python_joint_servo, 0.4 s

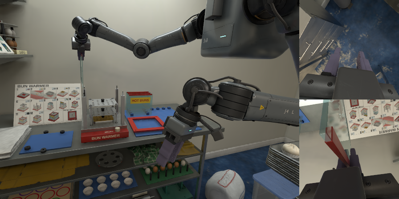R joints 63 20 -16 56 -56 -105 -62, 703 -430 470, 22 -61 -76, 95 32 2, 8. L joints -33 4 3 137 -37 -82 -9, 296 225 208, 34 0 -94, -67 -70 -25, 42. Torso joints 664. Base. Camera 402 621 482, -12 -96 -25, -99 11 5
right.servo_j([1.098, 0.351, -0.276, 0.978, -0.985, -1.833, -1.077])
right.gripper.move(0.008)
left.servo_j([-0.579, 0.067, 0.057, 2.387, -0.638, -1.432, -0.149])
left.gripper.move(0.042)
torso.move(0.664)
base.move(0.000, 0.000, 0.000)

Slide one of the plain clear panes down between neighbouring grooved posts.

right.servo_j([1.075, 0.276, -0.159, 0.945, -0.946, -1.926, -1.074])
right.gripper.move(0.000)
left.servo_j([-0.579, 0.063, 0.059, 2.386, -0.639, -1.432, -0.153])
